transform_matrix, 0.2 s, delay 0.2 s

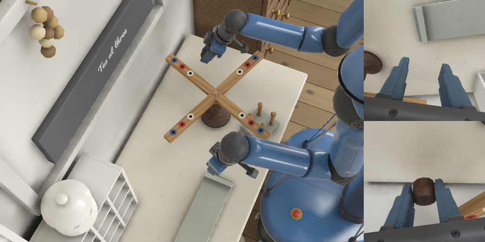R 585 -99 800, 42 12 -90, -29 96 0, 33. L 370 292 858, 23 -8 -97, 34 94 0, 46. Base. Camera 157 808 2239, 24 -39 -89, -90 -42 -6
right matrix: -0.861 -0.285 0.422 0.585 -0.257 0.958 0.123 -0.099 -0.439 -0.002 -0.898 0.800; gripper: 0.033
left matrix: -0.909 0.345 0.233 0.370 0.335 0.939 -0.083 0.292 -0.247 0.002 -0.969 0.858; gripper: 0.046
base: 0.000 0.000 0.000

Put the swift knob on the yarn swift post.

right matrix: -0.842 -0.352 0.409 0.527 -0.314 0.936 0.158 -0.023 -0.439 0.005 -0.899 0.857; gripper: 0.022
left matrix: -0.909 0.345 0.233 0.371 0.335 0.939 -0.083 0.292 -0.247 0.002 -0.969 0.858
